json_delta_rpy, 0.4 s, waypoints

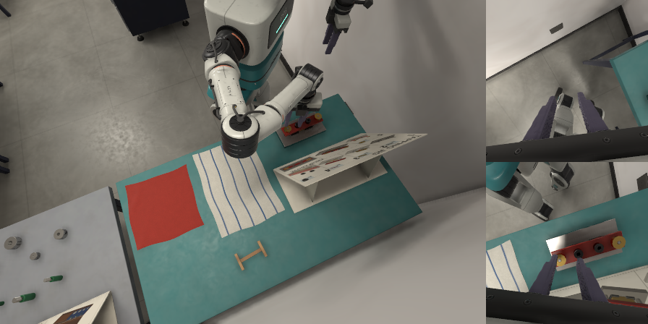R 315 -191 956, 0 0 -100, 91 42 0, 40. L 300 214 980, 0 0 -100, 52 -85 0, 46. Base. Camera 370 -685 1758, -18 30 -94, 89 46 -2

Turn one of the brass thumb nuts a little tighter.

{"right": {"position": {"x": 11.7, "y": 15.4, "z": 3.7}, "rotation": {"roll": 0.0, "pitch": 0.0, "yaw": 24.7}}, "left": {"position": {"x": 0.0, "y": 0.1, "z": 0.0}}}
